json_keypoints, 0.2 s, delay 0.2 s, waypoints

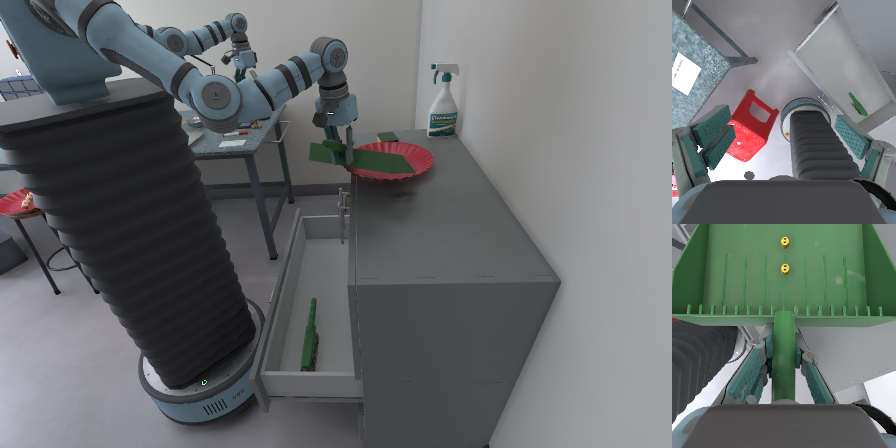R 428 -451 705, 13 4 -99, 31 -95 0, 20. L 552 211 750, 0 0 -100, 0 -100 0, 120. Camera -70 -1018 1028, 51 64 -57, 74 -66 -8
{"right": {"points": [412.9, -455.8, 824.3, 422.0, -431.6, 705.4, 434.6, -469.8, 705.4]}, "left": {"points": [552.2, 211.3, 870.0, 552.2, 141.5, 749.9, 552.2, 281.5, 750.2]}}

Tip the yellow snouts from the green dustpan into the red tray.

{"right": {"points": [434.0, -449.0, 845.3, 437.2, -437.0, 725.5, 443.5, -455.9, 725.4]}, "left": {"points": [551.9, 211.6, 869.8, 551.9, 141.6, 749.8, 551.9, 281.6, 749.8]}}
